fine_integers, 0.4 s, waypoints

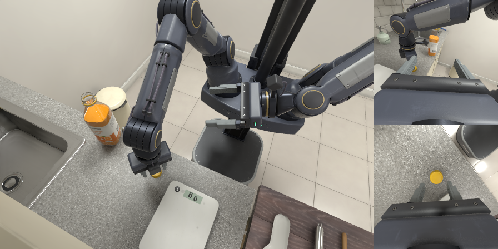R 578 -216 962, 0 0 -100, -75 66 0, 55. L 415 -107 1164, 26 -92 -28, -96 -29 7, 97. Camera 744 -41 1572, -50 -21 -84, -42 91 3
57763,-21566,96244,12868,-28618,-44,5546,41472,-10690,116354,16733,-11740,11811,9700

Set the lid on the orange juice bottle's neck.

56884,-22018,93431,12871,-28620,-38,5546,41491,-10689,116386,16736,-11738,11808,9700
